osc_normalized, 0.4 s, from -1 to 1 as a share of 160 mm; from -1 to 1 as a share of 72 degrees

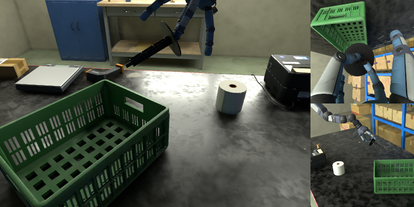R 387 -566 377, 47 -39 -79, 88 21 43, 17, tips 0 -17 146, 91 0 145, 0 16 146, -90 0 145. Base. Camera 918 -546 523, -82 -12 -56, -14 99 -1

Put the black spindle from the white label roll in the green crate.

[0.000, 0.000, 0.000, 0.000, 0.000, 0.000, 0.97, 0.000, 0.000, 0.000, 0.000, 0.000, 0.000, 0.000, 0.000, 0.000, 0.000, 0.000, 0.000, 0.169, -0.310, 0.000]
